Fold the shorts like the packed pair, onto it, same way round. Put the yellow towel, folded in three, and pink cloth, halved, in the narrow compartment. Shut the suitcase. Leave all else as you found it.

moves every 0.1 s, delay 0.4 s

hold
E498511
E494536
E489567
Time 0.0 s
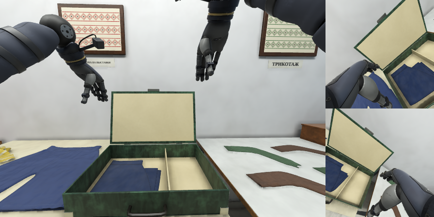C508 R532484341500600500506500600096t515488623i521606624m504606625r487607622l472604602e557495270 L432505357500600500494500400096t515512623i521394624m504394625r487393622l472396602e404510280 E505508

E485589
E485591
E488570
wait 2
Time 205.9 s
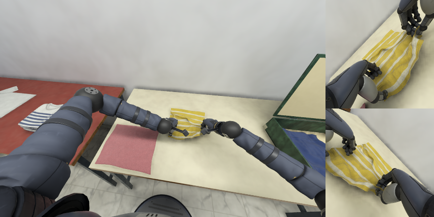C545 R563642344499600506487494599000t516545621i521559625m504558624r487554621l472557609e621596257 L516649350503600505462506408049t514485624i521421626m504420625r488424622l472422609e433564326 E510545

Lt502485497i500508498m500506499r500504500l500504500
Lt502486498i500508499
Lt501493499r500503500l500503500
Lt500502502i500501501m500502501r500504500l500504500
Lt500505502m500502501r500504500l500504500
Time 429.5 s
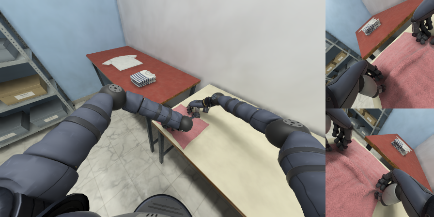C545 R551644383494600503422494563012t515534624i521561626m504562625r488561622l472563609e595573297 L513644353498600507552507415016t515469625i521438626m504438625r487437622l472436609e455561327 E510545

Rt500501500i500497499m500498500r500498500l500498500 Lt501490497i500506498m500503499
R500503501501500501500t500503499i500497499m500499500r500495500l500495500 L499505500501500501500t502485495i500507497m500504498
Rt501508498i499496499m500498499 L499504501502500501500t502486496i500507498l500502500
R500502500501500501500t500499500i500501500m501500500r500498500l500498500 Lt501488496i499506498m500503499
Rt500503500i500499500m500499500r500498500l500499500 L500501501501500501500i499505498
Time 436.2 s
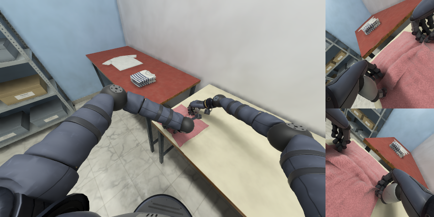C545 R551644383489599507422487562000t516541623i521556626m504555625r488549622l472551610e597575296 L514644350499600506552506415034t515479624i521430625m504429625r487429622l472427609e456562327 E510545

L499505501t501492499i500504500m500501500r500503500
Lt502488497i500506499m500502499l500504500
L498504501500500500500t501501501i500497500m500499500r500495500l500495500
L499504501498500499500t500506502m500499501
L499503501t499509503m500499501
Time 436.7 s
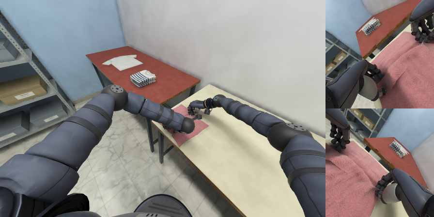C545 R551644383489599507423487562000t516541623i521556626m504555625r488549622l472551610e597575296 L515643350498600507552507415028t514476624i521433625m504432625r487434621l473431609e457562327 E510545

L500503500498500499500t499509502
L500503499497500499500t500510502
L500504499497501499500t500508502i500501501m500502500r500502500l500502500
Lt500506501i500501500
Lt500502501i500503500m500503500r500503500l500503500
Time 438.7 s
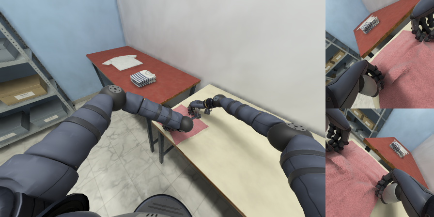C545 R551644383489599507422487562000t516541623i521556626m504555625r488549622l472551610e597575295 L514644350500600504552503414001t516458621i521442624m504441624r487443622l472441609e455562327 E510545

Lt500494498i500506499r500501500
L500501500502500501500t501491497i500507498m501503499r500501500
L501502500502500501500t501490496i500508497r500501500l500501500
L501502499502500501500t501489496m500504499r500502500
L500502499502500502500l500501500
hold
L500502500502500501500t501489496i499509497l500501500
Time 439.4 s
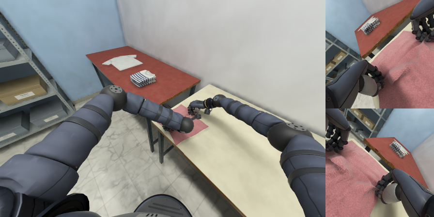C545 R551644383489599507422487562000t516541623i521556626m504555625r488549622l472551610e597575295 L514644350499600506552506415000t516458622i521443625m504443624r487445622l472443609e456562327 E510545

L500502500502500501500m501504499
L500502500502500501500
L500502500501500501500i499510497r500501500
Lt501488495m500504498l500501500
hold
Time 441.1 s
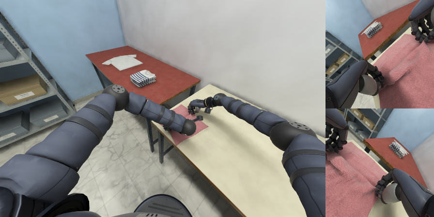C545 R551642383489599506422488562000t516541623i521556626m504554625r488549622l472551610e598574295 L514642350495599511551512415000t516457622i521443625m504446624r487448622l472446609e458562326 E510545

R499492500 L500492500
R500495500 L499496500
hold
R500500500 L500500500
hold
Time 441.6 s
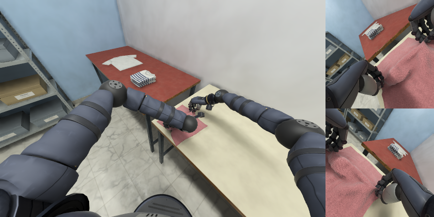C545 R551636383489599507422487562000t516541623i521556626m504554625r488549622l472551610e600570295 L514636350495599511551512415000t516457622i521443625m504446624r487448622l472446609e457558327 E510545

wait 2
R500495499e502493500 L500495499
R500490499 L500490499
R501486499500501500500 L499487500501501500500
R500485498 L499485500
R500483499500500501500 L499483500500501500500
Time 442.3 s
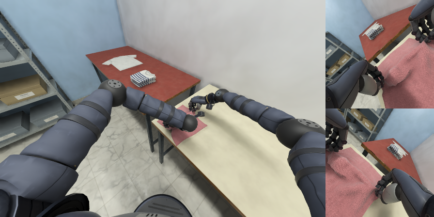C545 R551635383489599507422487562000t516541623i521556626m504554625r488549622l472551610e600570295 L514635350495599511551512415000t516457622i521443625m504446624r487448622l472446609e457557327 E510545

R500482499 L499482499500501500500
R501481499 L499480500e497485500
R501479498499501500500 L499480499501501500500
R500479498 L499480499
R500479498500500501500 L499479499500501500500
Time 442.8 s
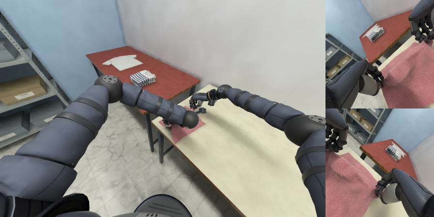C545 R551627383488599507423487562000t516541623i521556626m504554625r488549622l472551610e603565294 L514627350496599512550513414000t516457622i521443625m504446624r487448622l472446609e455553327 E510545

R500479498e505487497 L499479500
R501480498500501501500 L499480499500501500500
R500481498 L499481499
R501481497 L498481499501501500500
R500482496500503500500 L497482499501503500500e493486498
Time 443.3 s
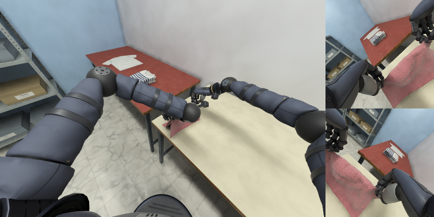C545 R551616382488599506424486563000t516541623i521556626m504554625r488549622l472551610e606559293 L514616349496599513549513414000t516457622i521443625m504446624r487448622l472446609e452546327 E510545

R498482495500505500500 L496482499500505500500e489485498
R496481493500506500500 L493481499500506500500e485486498
R495480491500506500500 L490481498500507500500
R494481489500506500500 L488481499500506500500
R493481488500506500500e506478491 L487481499500506500500
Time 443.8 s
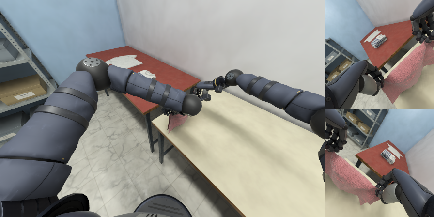C545 R552606380487599507425486565000t516541623i521556626m504554625r488549622l472551610e608552291 L513606349497599514546514412000t516457622i521443625m504446624r487448622l472446609e449539326 E510545

R493481487500506500500e505477491 L486481499500506500500
R492481486500506500500e504477491 L485481499500506500500
R492482486500506500500i500488495 L485482499500506500500
R492483487499506500500 L486484499500506500500
R492485488499506500500 L487485499499506500500
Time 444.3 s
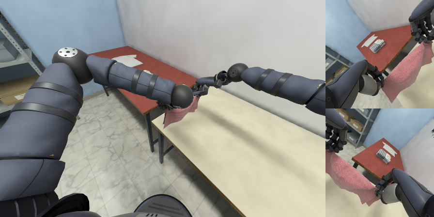C545 R548595375488599508434486574000t516541623i521556626m504554625r488549622l472551610e612542287 L507595348498599515534514407000t516457622i521443625m504446624r487448622l472446609e439532325 E510545

R493486489500506500500 L488486500500506500500
R495488491500506500500 L490489500500507500500
R496491493500506500500 L492491499500506500500
R497496496500504500500 L496494500500503500500
R499498499 L499498500
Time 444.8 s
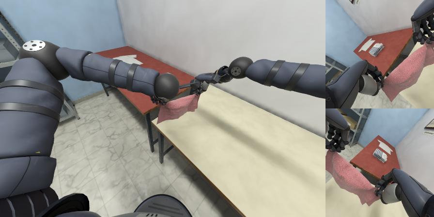C545 R544586368489599509443486581000t516541623i522555625m504555626r488549622l472551610e613531283 L499586348500599514524514404000t516457622i521443625m504446624r487448622l472446609e426528321 E510545

hold
hold
hold
hold
hold
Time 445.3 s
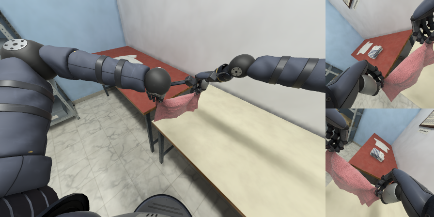C545 R543583365490599510449486585000t516541623i522556625m504555626r488549622l472551610e613525281 L496583348501599514517514402000t516457622i521443625m504446624r487448622l472446609e420527319 E510545

hold
hold
hold
hold
hold
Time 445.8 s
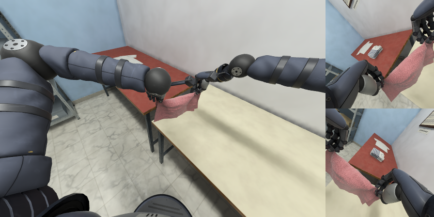C545 R543583365490599510449486585000t516541623i522556625m504555626r488549622l472551610e613526281 L496583348501599514517514402000t516457622i521443625m504446624r487448622l472446609e420527319 E510545

hold
R499499496500505500500e497489497 L499499502500506500500
R499497493500510500500 L498497505500511500500
R498495490501512500500 L497496506501512500500e484499493
R499495488500512500500 L497496506501512500500
R500495487500512500500 L497495507500512500500
R501495487500512500500i498488496 L498495509500512499500
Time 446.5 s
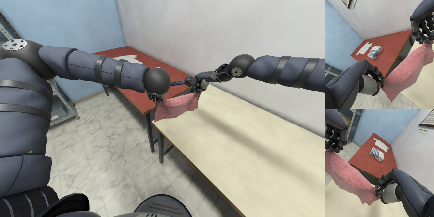C545 R543583365490599510450486586000t516541623i522556625m504555626r488549622l472551610e613524280 L496583348501599514516514402000t516457622i521443625m504446624r487448622l472446609e418527318 E510545

R499495487500512500500 L497495510501512499500
R498495486500512500500 L496494510501512500500
R498494485500512500500t501517493i499488495e496488495 L497494509500512500500
R499495484500512500500e495488496 L498495509500511500500
R498495485500512500500m500494497e494489498 L498495510500511500500
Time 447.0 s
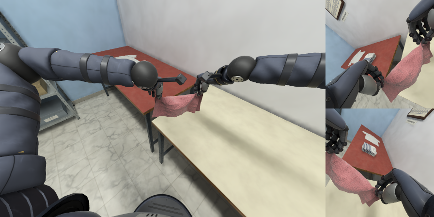C545 R543580358493599513472485595000t516541623i522556626m504555626r488549622l472551610e612516276 L495580352505599514491514401000t516457622i521443625m504446624r487448622l472446609e409528315 E510545

R497496486500512500500e493490499 L498495510501512499500
R496496487500512500500 L498496509501512499500
R495496488500512500500 L498496508500512500500
R494495490500512500500 L499496508500512500500
R493497491500512500500 L501497508500512500500
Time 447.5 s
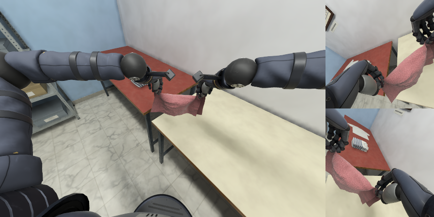C545 R542577351496599515495485599000t516541623i522555626m504555626r488549622l472551610e610511274 L494577358508599513469515406000t516457622i521443625m504446624r487448622l472446609e402530312 E510545

R492498492499512500500 L502497507500512500500
R491498492499511500500 L502497507500511500500
R491498492500511500500 L503498507500511500500e501501501
R490498492500511499500 L504498508500511500500e503500502
R490498491499511500500 L504498508500511500500
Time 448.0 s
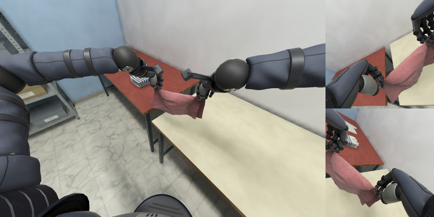C545 R540575344499599516518484597000t515541623i522555626m504555626r488549622l472551610e604506276 L493575362511599511448515416000t516457622i521443625m504446624r487448622l472446609e399533310 E510545

R489498491499511500500e478490505 L505499508500512500500
R489498491500512500500e477490505 L505498508500512500500
R489498491500512500500e478492506 L505498508500511500500
R490499492499511500500e479494506 L505498508500511500500
R490499492499511500500 L506499508500511500500
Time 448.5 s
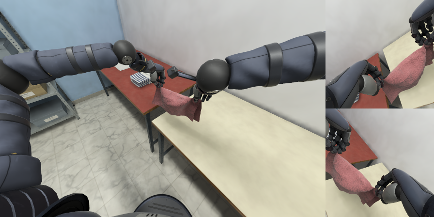C545 R535574340502599515538485591000t515541623i522555626m504555626r488549622l472551610e594501279 L495574366513599508432515429000t516457622i521443625m504446624r487448622l472446609e399534311 E510545

R490499492500511500500 L505499508500511500500
R491499492500511500500 L505499507500512500500
R492498493499511500500 L504499506500512500500
R493498494499511500500 L504499505500511500500
R494499495500512500500 L504498505500511500500
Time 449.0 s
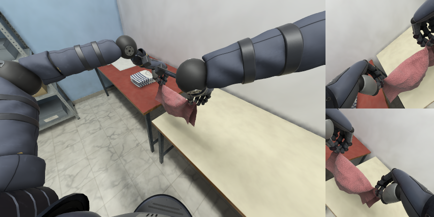C545 R529573335505599514557486581000t515541623i522555626m504555626r488549622l472551610e582497282 L498573371514599505418515445000t517457622i521443625m504446624r487448622l472446609e403537314 E510545

R495500496500511500500 L503499504500511501500
R497500498500506500500
L501500500500502500500
hold
hold
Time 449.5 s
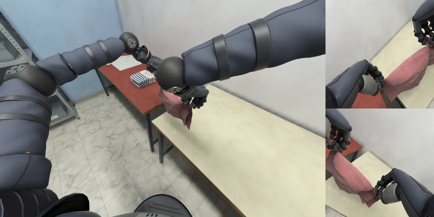C545 R525572331508599512573486566000t515541623i522555626m504555626r488549622l472551610e572496284 L500573374515599502408515464000t517457622i521443625m504446624r487448622l472446609e409541318 E510545

hold
hold
B500500497
B500500492
L500500500 B500500487
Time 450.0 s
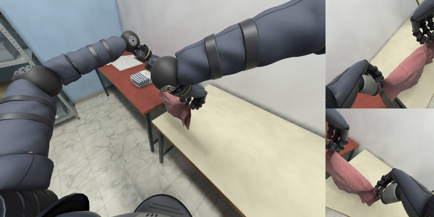C545 R524572331509599512577486562000t515541623i522555626m504555626r488549622l472551610e570496285 L501572374515599501406514470000t517457622i521443625m504446624r487448622l472446609e411542319 E510545

B500500482
B500500477
L501500500 B500500471
B500500467
R501500499500501501500 B500500462
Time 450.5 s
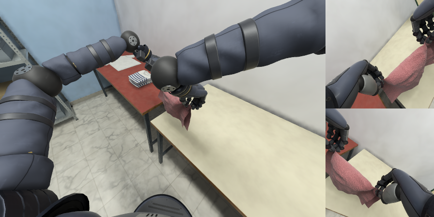C545 R524572331509599512577486562000t515541623i522555626m504555626r488549622l472551610e570496285 L501573375515599501406514470000t517457622i521443625m504446624r487448622l472446609e411542319 E510545

L501499499 B500500458
R501500500500500500500 B500500453
L501500500 B500500449
L501500500 B500500445
B500500441
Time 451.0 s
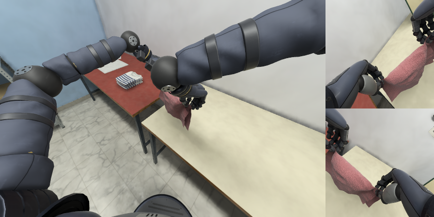C545 R525572331509599512577486562000t515541623i522555626m504555626r488549622l472551610e570496285 L501573375515599501406514470000t517457622i521443625m504446624r487448622l472446609e411542319 E510545

B500500437
B500500434
R501499499 B500500431
L501500499 B500500428
B500500425
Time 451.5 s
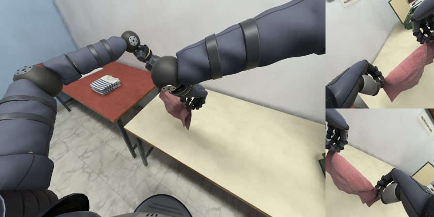C545 R525573331509599512577486562000t515541623i522555626m504555626r488549622l472551610e570496285 L501573375515599501406514470000t517457622i521443625m504446624r487448622l472446609e411542319 E510545

B500500422
B500500420
B500500419
B500500417
R500500499 B500500416
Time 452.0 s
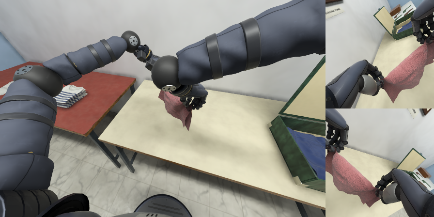C545 R525572331509599511577486562000t514541623i522555626m504555626r488549622l472551610e570496285 L501573374515599501406514470000t517456622i521442625m504446624r487448622l472446609e411542319 E510545

B500500415
B500500415
B500500414
B500500414
B500500414
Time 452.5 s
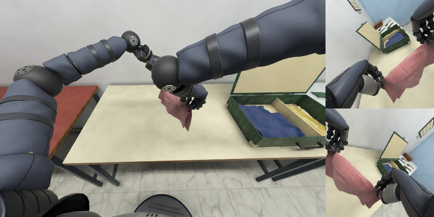C545 R525572331509599511577486562000t514541623i522555626m504555626r488549622l472551610e570496285 L501573374515599501406514470000t517456622i521442625m504446624r487448622l472446609e411542319 E510545

B500500415
B500500417
B500500418
B500500419
B500500421
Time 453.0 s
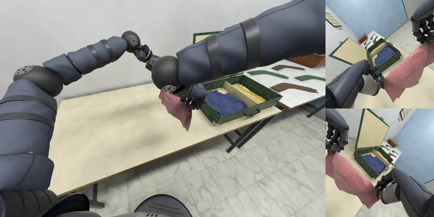C545 R525572331509599511577486562000t514541623i522555626m504555626r488549622l472551610e570496285 L501573374514599501406514470000t517456622i521442625m504446624r487448622l472446609e411542319 E510545

B500500424
B500500427
B500500430
B500500433
B500500436
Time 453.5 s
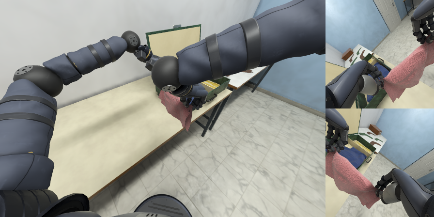C545 R525572331508599511577486562000t514541623i522555626m504555626r488549622l472551610e572496283 L501573374514599501406514470000t517456622i521442625m504446624r487448622l472446609e414542322 E510545

B500500439
B500500443
L499499500 B500500448
B500500452
R499500500 B500500456
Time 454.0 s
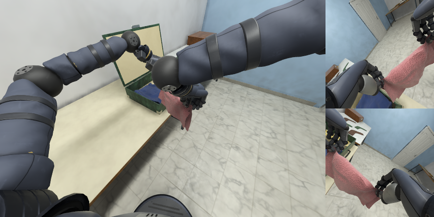C545 R525572331508599512577486562000t513541623i522555626m504555626r488549622l472551610e572496283 L501573374514599501406514470000t517456622i521442625m504446624r487448622l472446609e414542321 E510545

B500500461
B500500466
B500500470
B500500475
L499500500 B500500480
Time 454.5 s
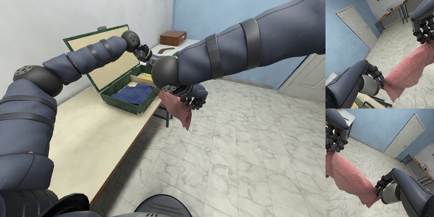C545 R525572331508599512577486562000t513541623i522555625m504555626r488549622l472551610e570496285 L501572375514599501406514470000t517456622i521442625m504446624r487448622l472446609e411542319 E510545

R499500500 B500500486
R498500500 L498500500 B500500491
hold
B502500499
L500500499 B507500500
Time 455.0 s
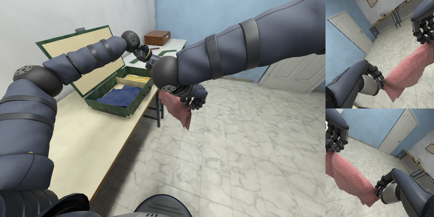C545 R525573331508599512577486562000t513541623i522555625m504555626r488549622l472551610e570496285 L501572375514599501406514470000t517456622i521442625m504446624r487448622l472446609e411542319 E510545

B514500500
B521500500
R501501503 B527500500
B533500501
B538500501
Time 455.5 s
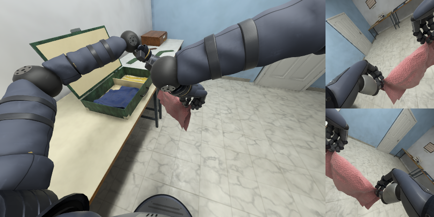C545 R524572331509599512577486562000t513541623i522555625m504555626r488549622l472551610e570496286 L501572375515599501406514470000t517456622i521442625m504446624r487448622l472446609e411542320 E510545

B543500501
B548500500
B553500500
B557500500
B560500500
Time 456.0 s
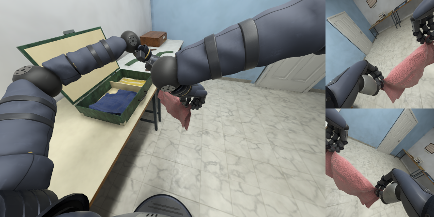C545 R524572331509599512577486562000t513541623i522555625m504555626r488549622l472551610e570496287 L501572375515599501406514470000t517456622i521442625m504446624r487448622l472446609e411542321 E510545

B563500500
B566500501
B569500501
B571500500
B571500500
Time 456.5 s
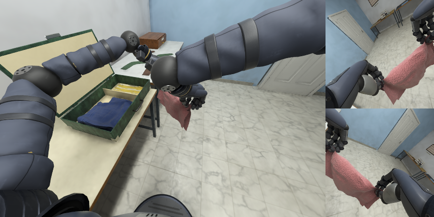C545 R524572331509599512577486562000t513541623i522555625m504555626r488549622l472551610e570496288 L501573375515599501406514470000t517456622i521442625m504446624r487448622l472446609e411542322 E510545

B571500500
B572500501
B571500501
B570500500
B568500500
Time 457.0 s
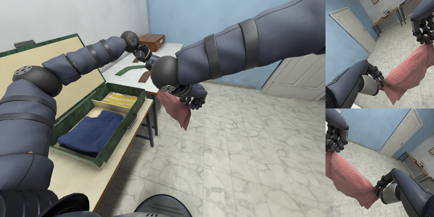C545 R524573331509599511577486562000t513541623i522555625m504555626r488549622l472551610e570496285 L501573374515599501406514470000t517456622i521442625m504446624r487448622l472446609e411542319 E510545

B566500500
B562500500
B559500500
B555500501
B551500501
